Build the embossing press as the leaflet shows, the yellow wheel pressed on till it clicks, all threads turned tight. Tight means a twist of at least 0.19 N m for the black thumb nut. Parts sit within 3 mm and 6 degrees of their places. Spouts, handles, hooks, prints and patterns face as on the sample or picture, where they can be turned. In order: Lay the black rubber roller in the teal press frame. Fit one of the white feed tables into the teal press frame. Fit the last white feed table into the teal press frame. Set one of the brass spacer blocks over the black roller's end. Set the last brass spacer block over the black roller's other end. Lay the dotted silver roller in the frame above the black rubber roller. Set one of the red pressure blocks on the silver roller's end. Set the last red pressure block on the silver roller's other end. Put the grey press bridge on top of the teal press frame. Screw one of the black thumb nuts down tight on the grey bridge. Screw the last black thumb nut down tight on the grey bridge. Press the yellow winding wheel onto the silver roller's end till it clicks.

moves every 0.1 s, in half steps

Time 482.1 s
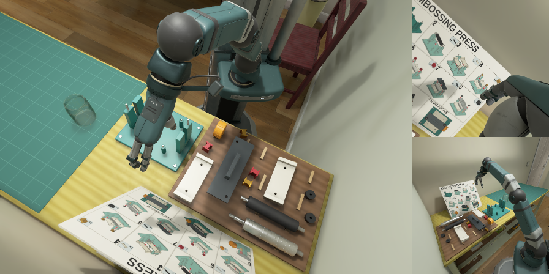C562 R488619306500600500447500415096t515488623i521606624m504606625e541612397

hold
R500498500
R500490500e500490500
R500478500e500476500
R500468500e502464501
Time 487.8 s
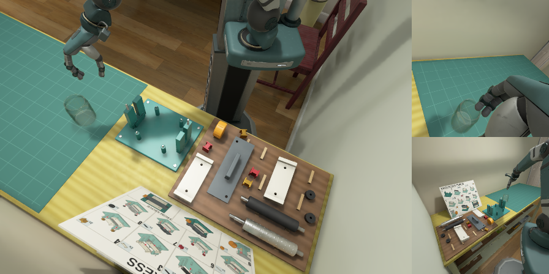C562 R430639372510597477401509493046t515516624i521577625m504577625e528552423

R487514518
R495506509500502500500
hold
hold
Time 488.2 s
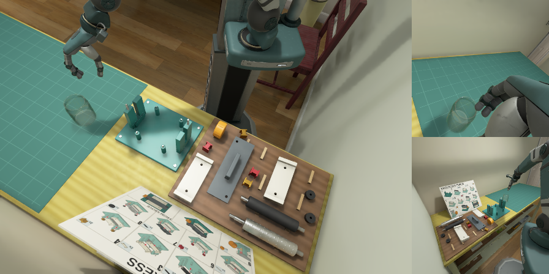C562 R428641374509597476400509496046t515516624i521577625m504577625e527553423

R500498500
B501500505
B502500513
B503500524
B504500534
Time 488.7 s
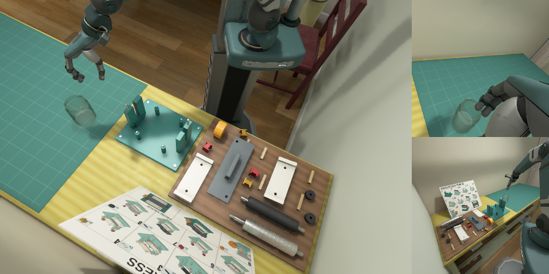C562 R431641369510597476401509492046t515516624i521577625m504577625e528553421

R501500498 B505500543
B506500552
R501500498 B507500559
B508501566
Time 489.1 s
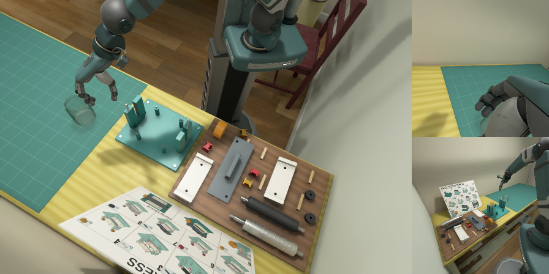C562 R445641348514597478403509478046t515516624i521577625m504577625e533553413

R501500498 B508501572
B509501577
B509501581
B510501583
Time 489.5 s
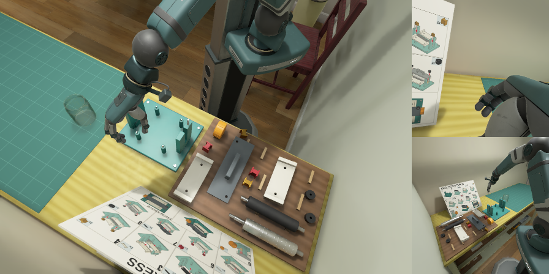C562 R471641320518597482410509457046t515516624i521577625m504577625e544553403

B510501584
B510501584
B510501583
R502498501 B510501582
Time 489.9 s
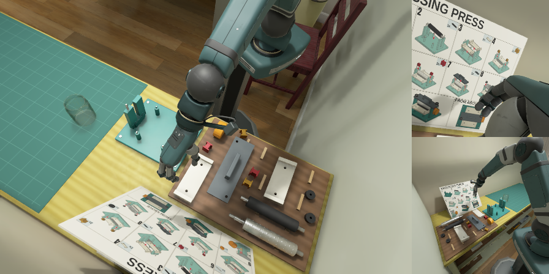C562 R508641297522597487423509437046t515516624i521577625m504577625e557553395

B509501578
B509501575
R500500500 B508501568
B507501561
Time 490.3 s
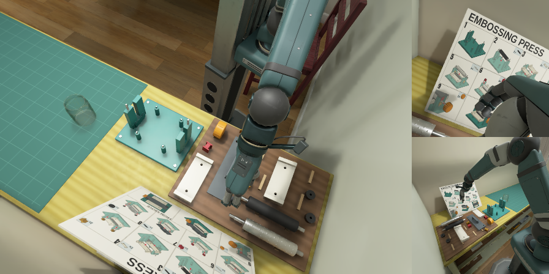C562 R544641285524597492438509422046t515516624i521577625m504577625e571553391

B506501553
B506501546
R500500500 B505500537
R498500499 B503500528
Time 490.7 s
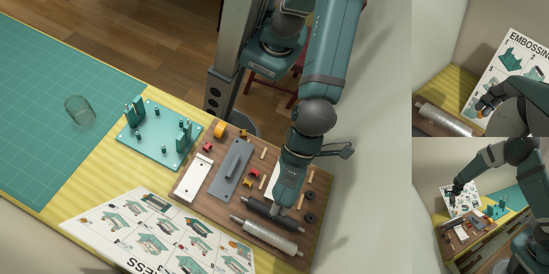C562 R568641281525597495450509414046t515516624i521577625m504577625e580553390

R497500500 B502500518
B501500508
R500500500
R500500500
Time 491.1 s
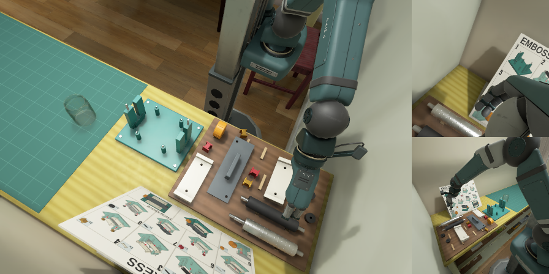C562 R573641280525597496453509412046t515516624i521577625m504577625e582553390

hold
hold
hold
R507504498t500503500i500497500m500497500
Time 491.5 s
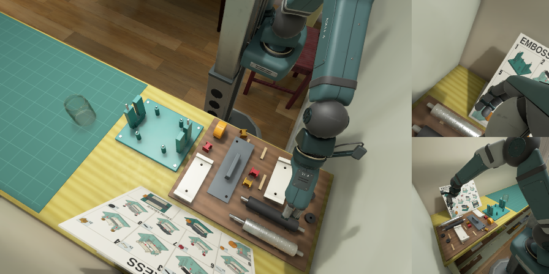C562 R573641280525597496452509412046t515516624i521577625m504577625e582553390

R513516498500498500500t500507500i500496500m500498500
R511550499t500503500i500498500m500498500
R508586499t500509499i500495499m500498500
R503608500t500499500i500501500m500499500
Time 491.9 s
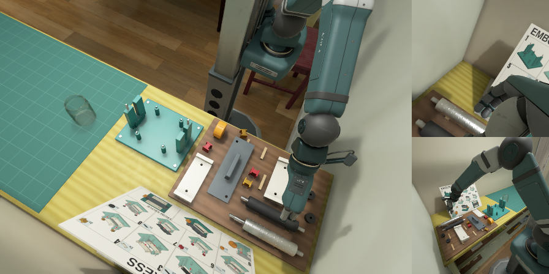C562 R575653280526597496453509412035t515523624i521572625m504574625e582556386

R501610498500500500500i500501500
R500606500
R502596501
R500578503
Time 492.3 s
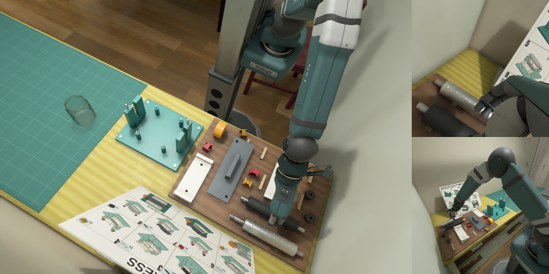C562 R575674280526597496454509412039t515520624i521574625m504574625e581563376

R500554500
R500528500
hold
hold
hold
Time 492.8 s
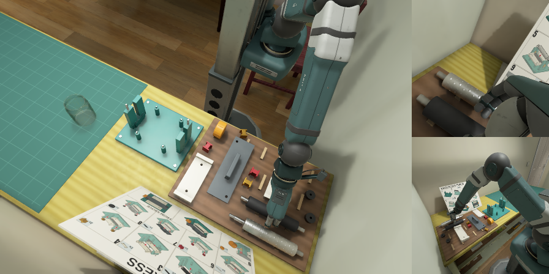C562 R575680280526597496454509412039t515520624i521574625m504574625e581567373

hold
R497518500
R497538500
R497544500
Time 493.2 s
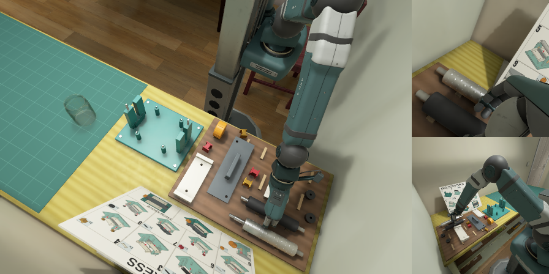C562 R575685280526597496453509412039t515520624i521574625m504574625e580569371

R500536500
R500522500
R500508500
hold
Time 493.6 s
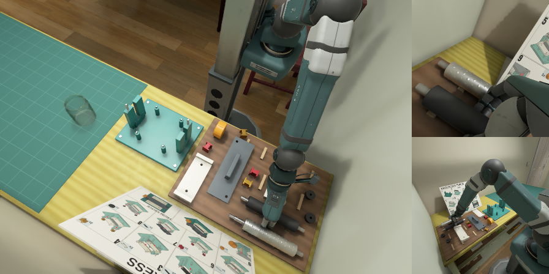C562 R575688280525597496453509412039t515520624i521574625m504574625e580571369

hold
hold
R502500501t500503500i500498500m500497500
Rt500504500i500496500m500496500
hold
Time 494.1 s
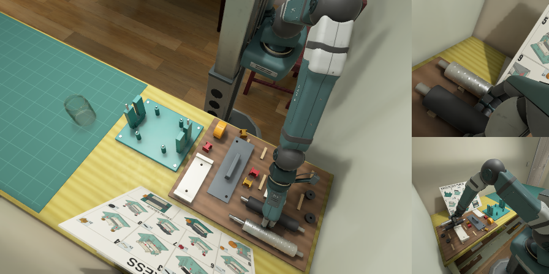C562 R575688280526597496453509412036t515522624i521573625m504572625e580571369

Rt500499500i500499500m500501500
Rt500507499i500496500m500498500
Rt501516496i500491498m500495498
Rt502524494i499486497m500492498
Rt502522494i499486496
Rt502522494i499485496m500491498
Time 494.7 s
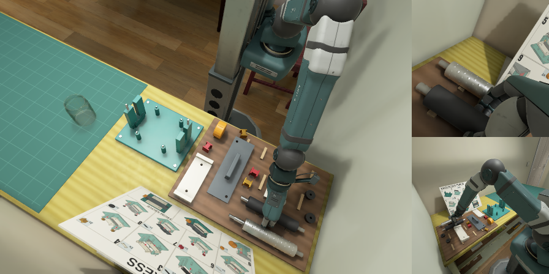C562 R575688280526597496453509412032t515524624i521571625m504571625e580571369

hold
hold
R500492503
R500482503
R500464500
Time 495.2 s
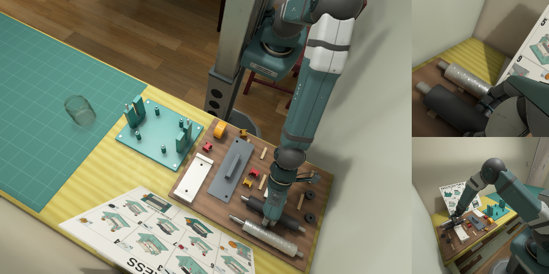C562 R575686280526597496453509412032t515524624i520571625m504571625e580570369

R500448500
R497434503
R496422507
R496412517497500500500
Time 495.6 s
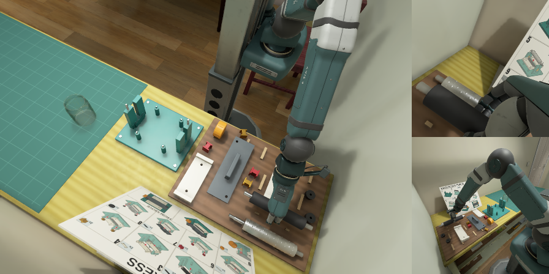C562 R575673281525597496453508412032t515524624i520571625m504571625e581564376

R494408529496500502500
R489412543492500503500
R485420558489500507500
R483438569489500507500
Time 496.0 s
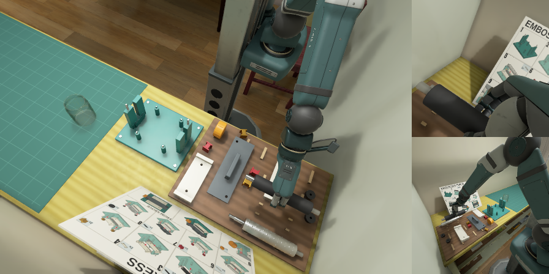C562 R572656291522597489453501412032t515524624i520571625m504571625e582553390

R482456574488500508500
R483474567489500507500
R485486558490500505500
R489494543493500505500
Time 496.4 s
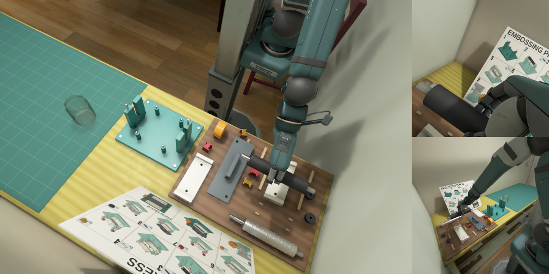C562 R569651304518597481453492412032t515524624i520571625m504571625e583546405

R491496532495500503500
hold
R498498506
hold
hold
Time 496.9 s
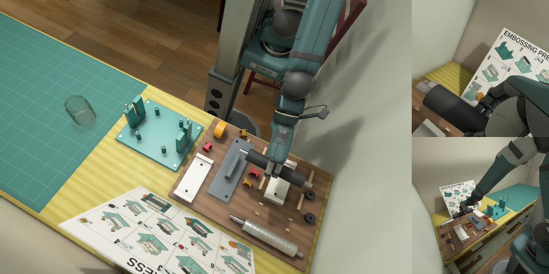C562 R568651307517597480453490412032t515524624i520571625m504571625e583545408

hold
R500498500500500500500 B495500500
B486500500
B475500500
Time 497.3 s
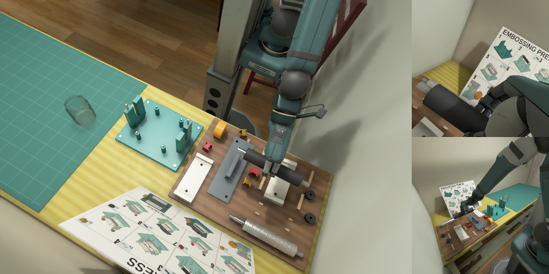C562 R565651308516597480453490412032t515524624i520571625m504571625e581545409

B465500500
B456500501
B449500501
R499496502 B442500501
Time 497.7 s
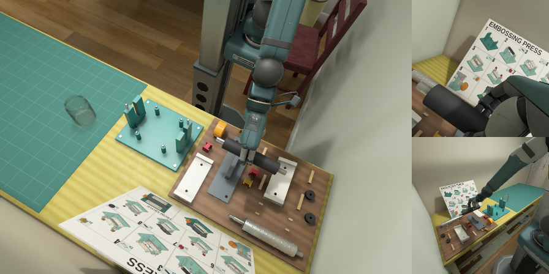C562 R548651317517597480453490412032t515524624i520571625m504571625e566545417

B436500500
B432500500
B430500500
B428500500
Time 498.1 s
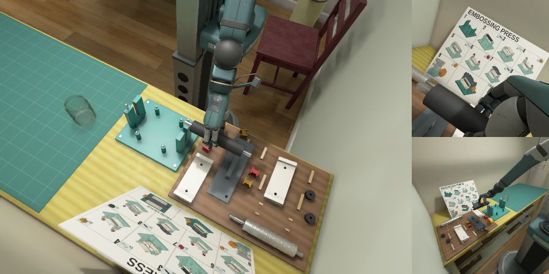C562 R523651330517597480453490412032t515524624i520571625m504571625e542545430

B428500500
B431500500
Rt501523493 B434500500
B440500500
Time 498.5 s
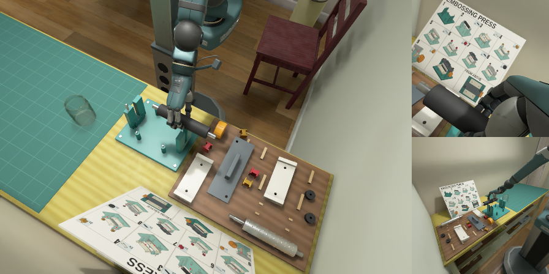C562 R498651344517597480453490412032t515524624i520571625m504571625e517545444

B447500500
B455500501
B464500501
B473500500
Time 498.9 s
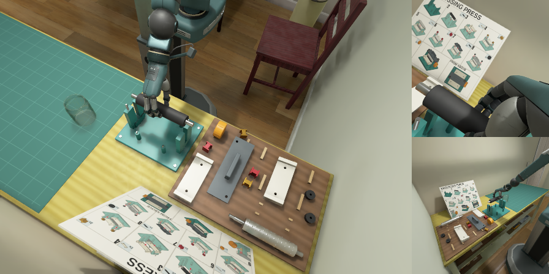C562 R483651353517596480453490412032t515524624i520571625m504571625e499545453

B484500500
B493500500
hold
hold
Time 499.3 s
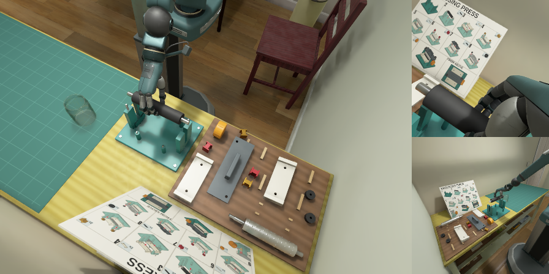C562 R481651354517597480453490412032t514524624i520571625m504571625e496545455

hold
R499498502
R499504502503500500500
R497514500507500498500
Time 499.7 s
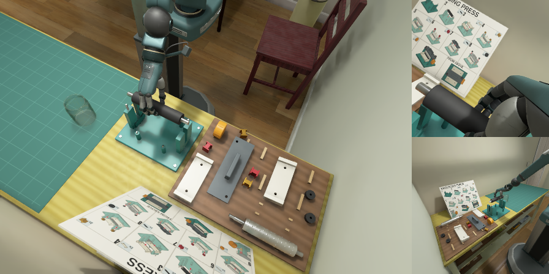C562 R480652354517597481453491412032t514524624i520571625m504571625e496545455

R493528499510500498500
R493540499513502498500
R494540500
R497530500504500498500
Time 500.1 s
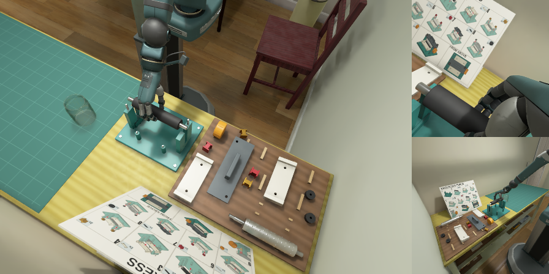C562 R479660354518598488452498412032t514524624i520571625m504571625e494547449

R499516502
hold
R499498502500500500500
hold
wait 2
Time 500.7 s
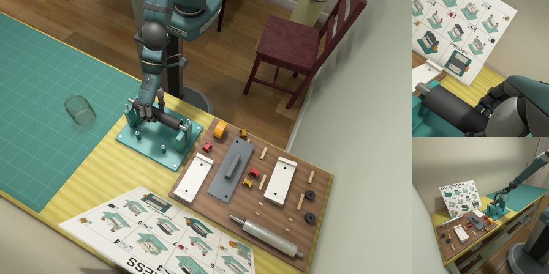C562 R479661354518598488452498412032t514524624i520571625m504571625e494548447

R502504501499498502500
R502512501
R502518501
R501522498
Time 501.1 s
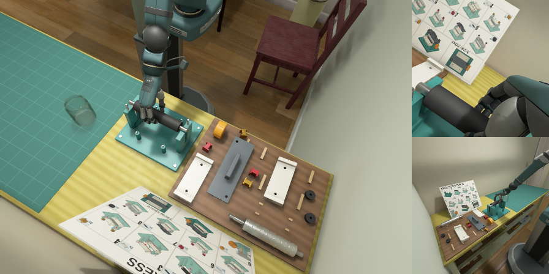C562 R479664354518598488453498412032t514524624i520571625m504571625e493549446

R502532501
R500540500
R500544500
R500546500
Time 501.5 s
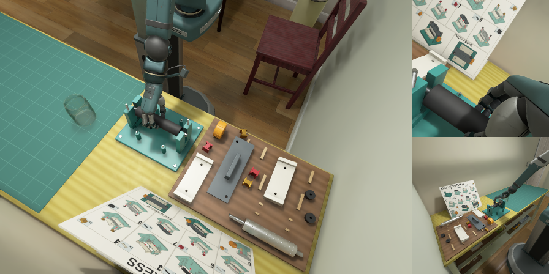C562 R479673354518598488453498412032t514524624i520571625m504571625e492552440

R500544503
R499544502
R499538502t503522494
R500532500
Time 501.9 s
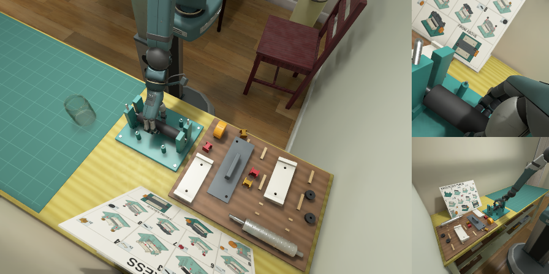C562 R479682354518598488453498412032t515524624i520571625m504571625e490557433

R500516500
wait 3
R500500500t501512498i500493499m500496499
Rt499500500i500499500m500499500
Rt500498500i500502500m500502500
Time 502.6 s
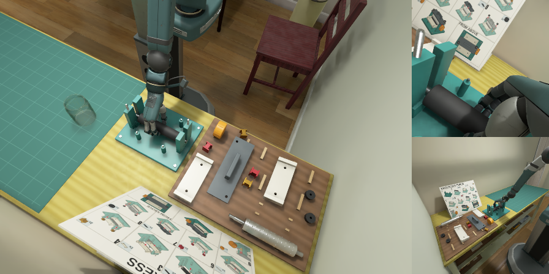C562 R479684354518598488453497412034t515522625i521571625m504571626e490558431

Rt500496500i500504500m500504500
R500500503t500493500i500507500m500507500
Ri500507500
Rt500496500i500502500m500503500
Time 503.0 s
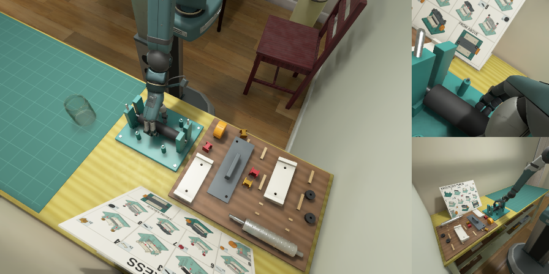C562 R479684354518598488453498412047t514516624i521578625m504578626e490558431

Rt501499500
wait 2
R500488500
R500466500
R500452500
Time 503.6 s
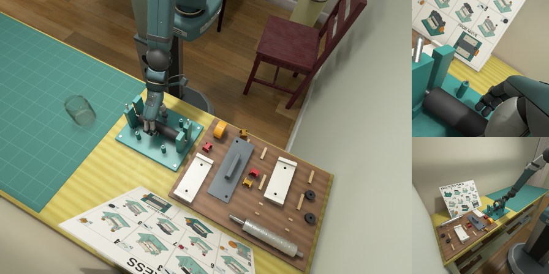C562 R479681354518598488453497412047t515516624i521577625m504578626e490556433

R500452500
R500468500
R500484500
hold
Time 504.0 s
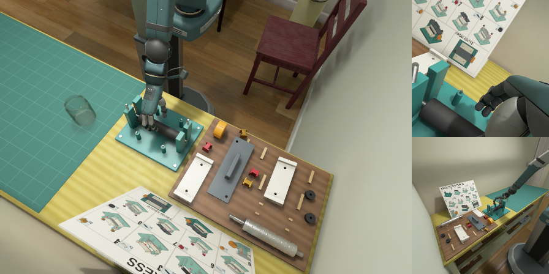C562 R479674354518598488453497412047t515516624i521577625m504578626e492553438

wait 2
Ri501502500m500499499
Rt499494501i499509502m501489495
Rt500484501i497518501m501474480
Rt500476499i495522499m502468460
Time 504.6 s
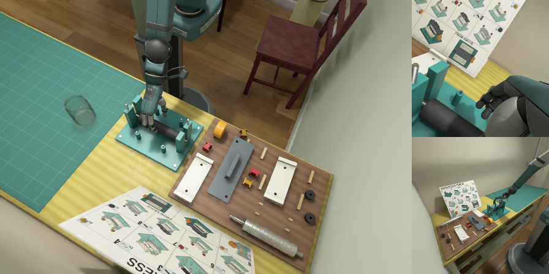C562 R479674354518598488453498412052t515509625i520587627m504565619e492553438

Rt501478498i496519497m502479461
Ri497511497m501491473
Rm500499488
Rm500499493
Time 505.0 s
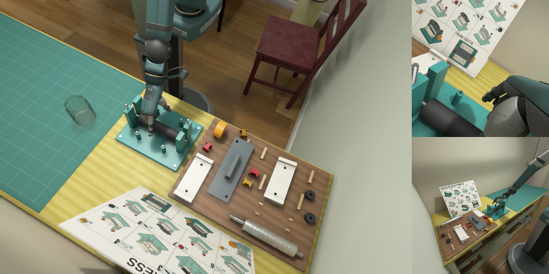C562 R479674354518598488453498412071t516488623i515604624m506544578e492553438

hold
Rt500506501i500496501
R501482498t500510501i500488501
R504458495499498502500t499509501
